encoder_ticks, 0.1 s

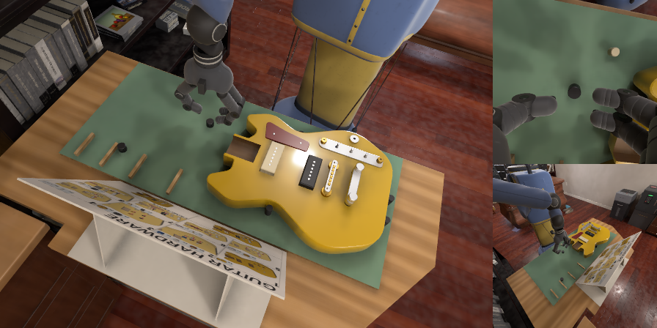R joints 120 28 -118 110 -69 21 61, 722 -105 55, 0 0 -100, -31 95 0, 40, tips 0 -33 159, 15 30 160, -15 30 160. Torso joints 551. Base. Camera 1154 243 716, -47 -24 -85, -56 82 8
3418,2365,704,3295,1265,2282,2740,40,0,-33,159,15,30,160,-15,30,160,551,0,0,2048

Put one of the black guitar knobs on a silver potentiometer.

3407,2367,699,3298,1271,2268,2736,40,0,-33,159,15,30,160,-15,30,160,551,0,0,2048
